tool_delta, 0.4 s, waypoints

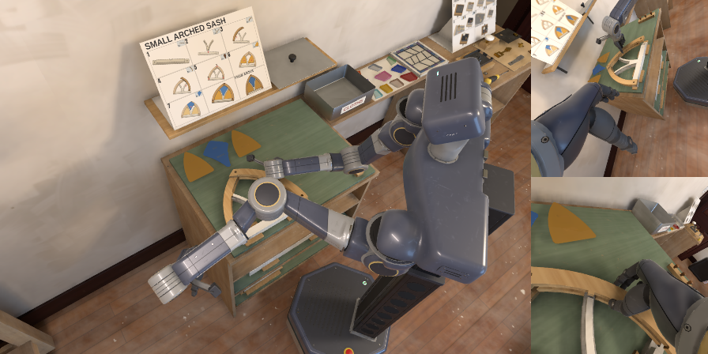R 80 1242 893, -12 99 5, 41 0 91, 26, tips 16 26 126, 22 67 128, 4 66 129, -10 40 66, -22 39 60. L -143 1035 389, 0 100 -1, -27 0 -96, 96, tips 15 12 123, 21 -106 124, 4 -106 125, -13 -107 122, -28 -104 102. Base. Camera 1314, 3 81 58, 100 -4 0

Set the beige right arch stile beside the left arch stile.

R500501502501500500485t500517496i499492498m501490496r500500500l501500500 L500500500 B500500500
